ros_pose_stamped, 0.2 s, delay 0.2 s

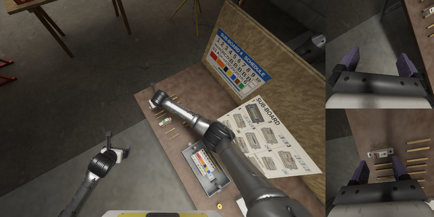R 554 45 120, 29 17 -94, 50 -86 0, 60. L 264 234 174, 42 -6 -90, -13 -99 0, 94. Base. Head 0 69. Camera 216 0 891, 36 0 -93, 0 -100 0
right_pose: {position: {x: 0.5539, y: 0.0452, z: 0.1204}, orientation: {x: -0.951, y: -0.257, z: -0.164, w: 0.044}}
right_gripper: {position: 0.0596}
left_pose: {position: {x: 0.2642, y: 0.2339, z: 0.1742}, orientation: {x: 0.973, y: -0.065, z: 0.219, w: 0.015}}
left_gripper: {position: 0.0940}
base: {forward: 0.0000, left: 0.0000, turn_left: 0.000}
head: {pan: 0.001, tilt: 1.202}

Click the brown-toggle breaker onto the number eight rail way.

right_pose: {position: {x: 0.5566, y: 0.0458, z: 0.1154}, orientation: {x: -0.951, y: -0.257, z: -0.166, w: 0.043}}
left_pose: {position: {x: 0.2641, y: 0.2334, z: 0.1741}, orientation: {x: 0.973, y: -0.065, z: 0.219, w: 0.015}}
base: {forward: 0.0001, left: -0.0001, turn_left: 0.000}
